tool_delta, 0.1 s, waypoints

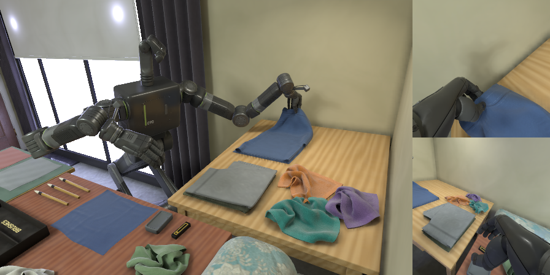R -203 421 826, 28 90 32, 91 -14 -39, 45, tips 15 17 124, 21 77 125, 4 77 125, -13 77 122, -28 79 109. L 454 517 1473, 6 100 7, -62 9 -78, 0, tips 16 -48 121, 22 -61 127, 4 -57 126, -13 -50 122, -28 -51 109. Base. Camera 1413, -3 40 92, 100 7 0

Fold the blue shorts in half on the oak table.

R500500500500500500501t500501500i500498500m500498500r500499500l500500500 L503527464510500500500t505470481i497529487m501513493r500500500 B500500500
